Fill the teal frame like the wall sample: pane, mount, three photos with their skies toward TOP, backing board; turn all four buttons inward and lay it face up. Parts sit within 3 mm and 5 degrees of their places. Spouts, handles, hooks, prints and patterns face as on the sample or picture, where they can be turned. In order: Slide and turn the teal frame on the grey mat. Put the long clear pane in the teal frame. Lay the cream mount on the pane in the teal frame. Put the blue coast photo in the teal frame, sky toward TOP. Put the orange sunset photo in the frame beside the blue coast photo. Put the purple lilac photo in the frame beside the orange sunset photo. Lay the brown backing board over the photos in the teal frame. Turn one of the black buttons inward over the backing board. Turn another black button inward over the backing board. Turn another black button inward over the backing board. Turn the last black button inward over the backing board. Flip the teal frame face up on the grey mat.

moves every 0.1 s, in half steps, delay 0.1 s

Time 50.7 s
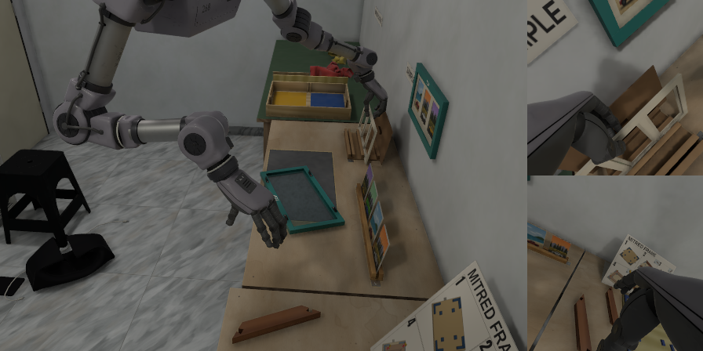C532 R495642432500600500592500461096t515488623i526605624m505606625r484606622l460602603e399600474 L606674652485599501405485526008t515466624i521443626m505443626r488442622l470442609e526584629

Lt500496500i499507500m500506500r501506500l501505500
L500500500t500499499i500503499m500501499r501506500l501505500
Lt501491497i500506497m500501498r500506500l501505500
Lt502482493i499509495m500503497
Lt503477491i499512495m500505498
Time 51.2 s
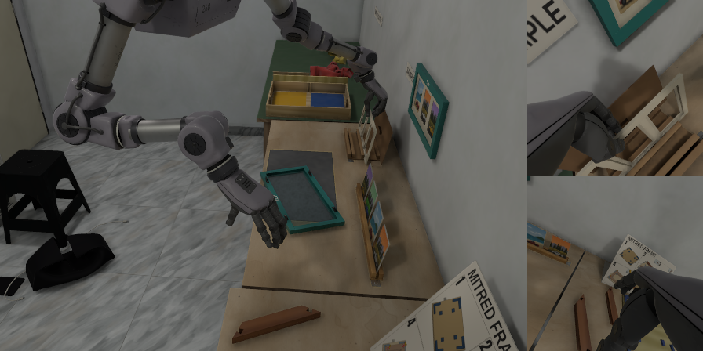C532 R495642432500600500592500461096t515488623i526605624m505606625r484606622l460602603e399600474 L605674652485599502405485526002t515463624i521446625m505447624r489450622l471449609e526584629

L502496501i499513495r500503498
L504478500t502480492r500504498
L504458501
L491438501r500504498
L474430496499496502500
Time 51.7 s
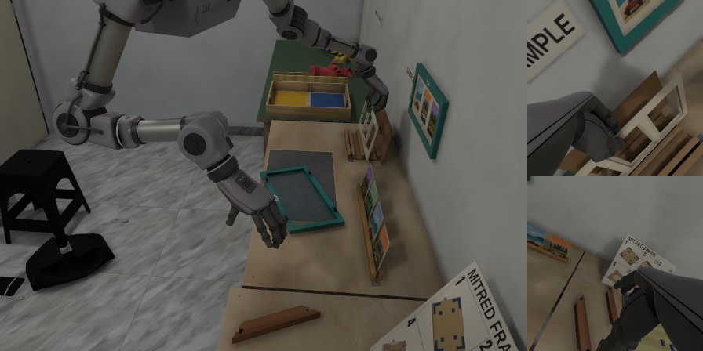C532 R495642432500600500592500461096t515488623i526605624m505606625r484606622l460602603e399600474 L606666652485599502404485526001t515462624i521446626m505448624r489451622l471450609e520581637

L442448477498490506500
L416472458497482507500
L403490446496480509500
L402494444496478511500
L404494443496478511500
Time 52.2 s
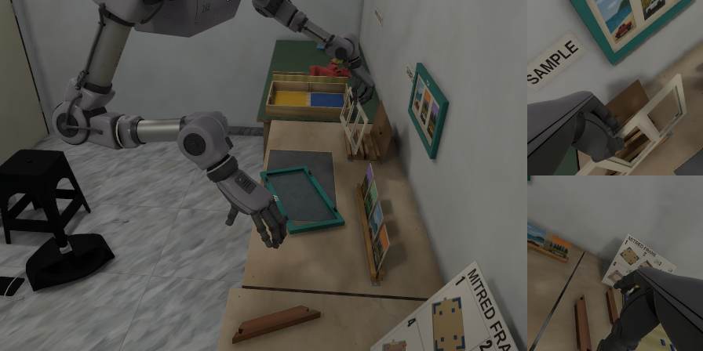C532 R495642432500600500592500461096t515488623i526605624m505606625r484606622l460602603e398600473 L585658641479598498403479512001t515462624i521446626m505448624r489451622l471450609e501565656

L403496440497476512500
L409500438497474514500
L413502433497474514500
L419504433495474513500
L428504437497474512500
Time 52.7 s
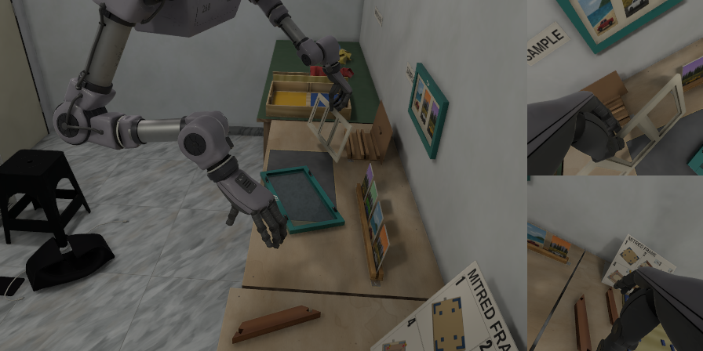C532 R495642432500600500592500461096t515488623i526605624m505606625r484606622l460602603e399600474 L560658624469595490406468490001t515462624i521446626m505448624r489451622l471450609e490560660

L445502450498480510500
L464502462497486507500
L481500482
L494500493499498502500
hold
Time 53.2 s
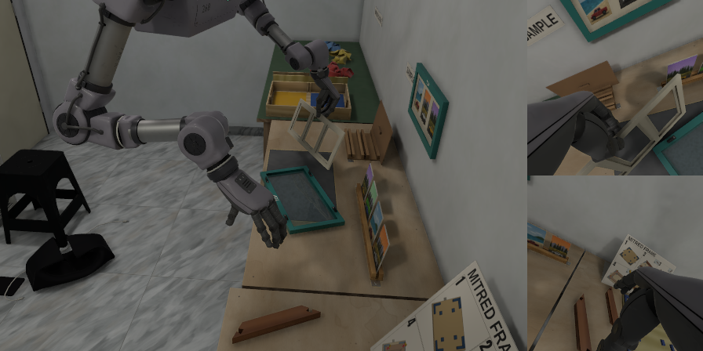C532 R495642432500600500592500461096t515488623i526605624m505606625r484606622l460602603e399600474 L551659615466593485409464480001t515462624i521446626m505448624r489451622l471450609e481567656

hold
B500499500
B499492498
L500500500 B497480493
B494467488
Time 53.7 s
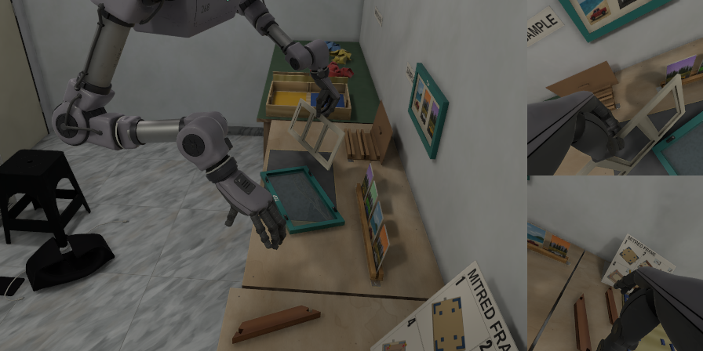C532 R492642429500600500592500460096t515488623i526605624m505606625r484606622l460602603e396600471 L550658612466593486409464481001t515462624i521446626m505448624r489451622l471450609e481567653

B492455484
B490447481
Lm500505497r500503499 B488441479
B488439478
B489441479
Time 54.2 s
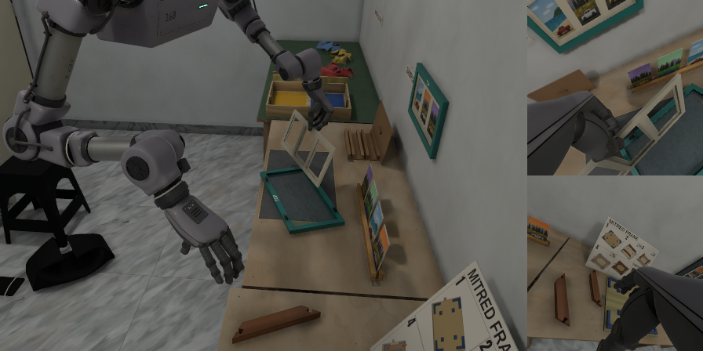C532 R468642403500600500589500454096t515488623i526605624m505606625r484606622l460602603e375600452 L538659581465593488408463487000t515462624i521446626m505448624r489451622l471450609e472567627

B490445480
B491455483
B493465487
B496478492
hold
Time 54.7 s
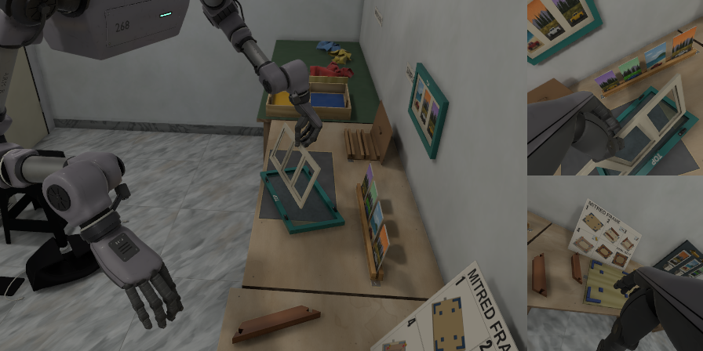C532 R447641383500600500586500449096t515488623i526605624m505606625r484606622l460602603e358600437 L527659557464593490407463492000t515462624i521446626m505448624r489451622l471450609e465567607

hold
hold
hold
hold
hold
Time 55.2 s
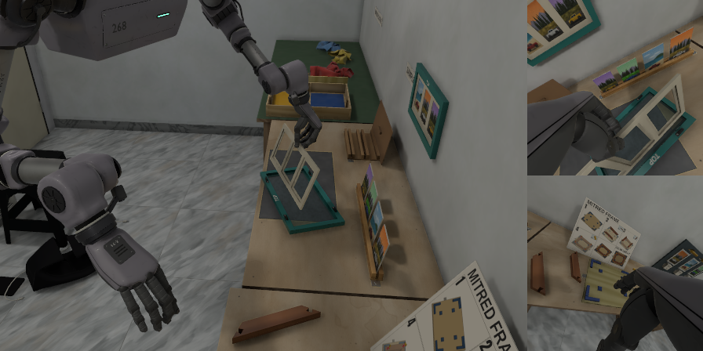C532 R448642383500600500586500449096t515488623i526605624m505606625r484606622l460602603e358600438 L528659557464593490407463492000t515462624i521446626m505448624r489451622l471450609e465567607

L500514500
L500528498
L501530496
L502526499
L502522500
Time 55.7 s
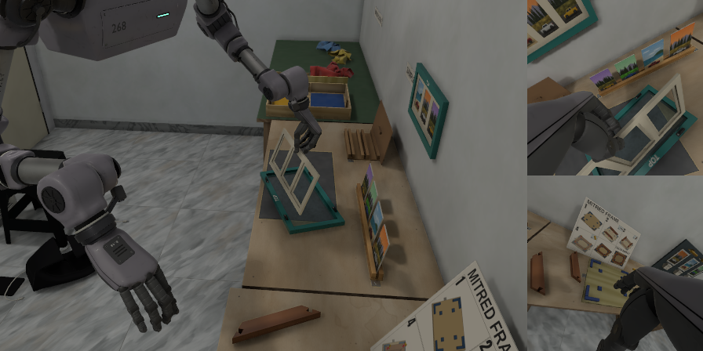C532 R448642383500600500586500449096t515488623i526605624m505606625r484606622l460602603e358600438 L528664557464593490407463493000t515462624i521446626m505448624r489451622l471450609e460576602

L498518500
L500512500
hold
hold
hold
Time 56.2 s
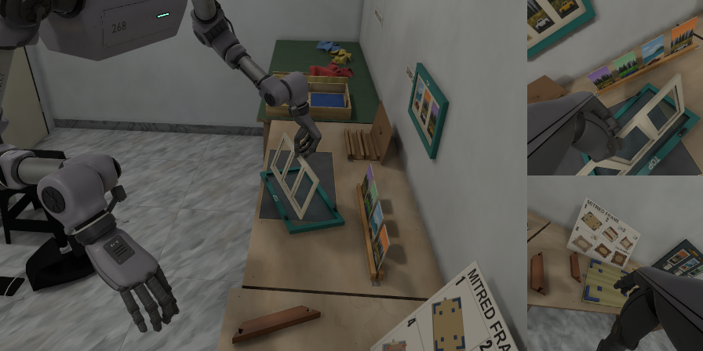C532 R448642383500600500586500449096t515488623i526605624m505606625r484606622l460602603e358600438 L528667557464593490407463492000t515462624i521446626m505448624r489451622l471450609e458579599

hold
L500500500
L498502500
L489510495502502500500
L482518491504502501500
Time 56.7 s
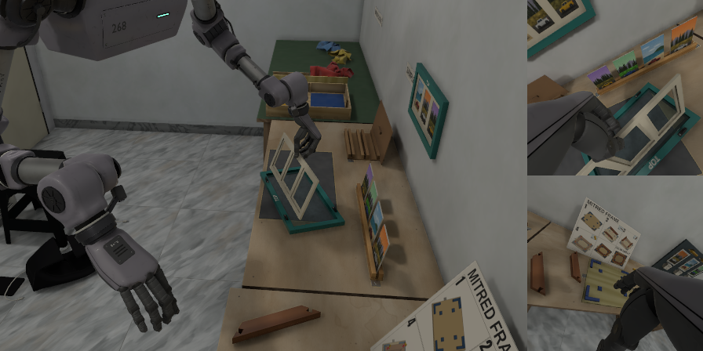C532 R448642383500600500586500449096t515488623i526605624m505606625r484606622l460602603e358600438 L527668557464593491407463493000t515462624i521446626m505448624r489451622l471450609e457581598

L484522492504502501500
L493522496
L500512494
L500504490
L499506498496500499500
